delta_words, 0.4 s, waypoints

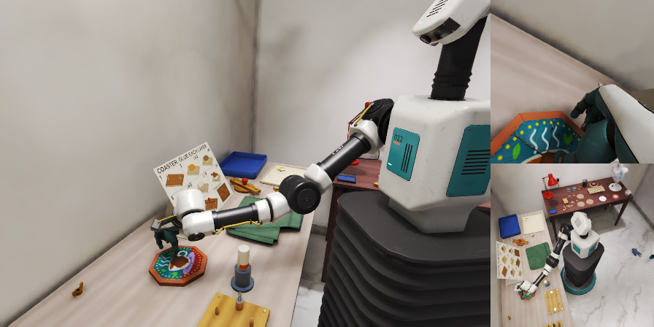R -229 553 700, 0 100 0, -79 0 61, 34, tips 15 13 124, 15 80 125, 7 44 74, -10 40 66, -21 39 60. Base. Camera 588, 1 34 94, 100 -4 0

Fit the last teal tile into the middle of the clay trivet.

R right 12 up 33 away 13 cw 1 tipright 3 open 2t500499500i500502500m500500500r500500500l500500500 B500500500
